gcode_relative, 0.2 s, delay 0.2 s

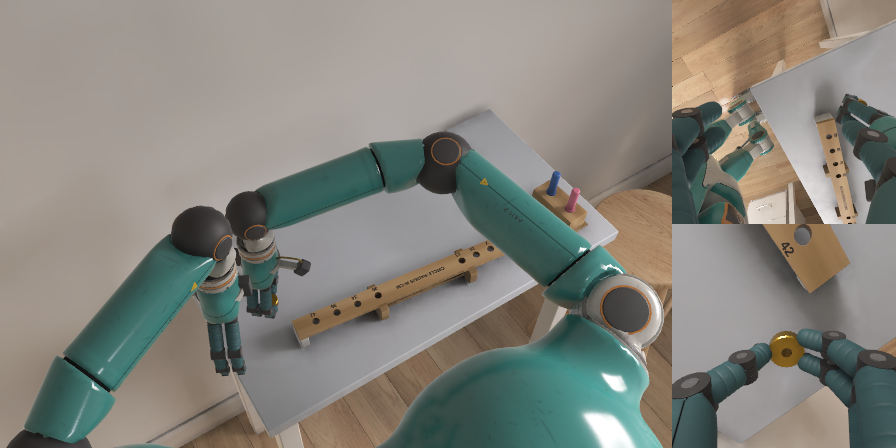R 504 113 66, 0 0 -100, -73 68 0, 20, tips 0 -19 144, 12 19 146, -12 19 146. L 397 213 215, 0 0 -100, 87 -49 -1, 100, tips 0 58 146, 12 -59 147, -12 -59 147. Base. Camera -128 320 1138, 52 -29 -80, -54 -84 -5

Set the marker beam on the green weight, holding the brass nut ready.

T1 G91 G1 X9.0 Y-40.0 Z12.9 A0.1 B0.4 C4.0 S5.5
T2 G91 G1 X0.2 Y-42.7 Z-11.8 A-0.3 B0.1 C2.5 S80.6
T2 M100 (thumb) 0.0 -13.7 0.1
T2 M100 (index) 0.0 10.7 0.5
T2 M100 (middle) 0.0 10.7 0.5
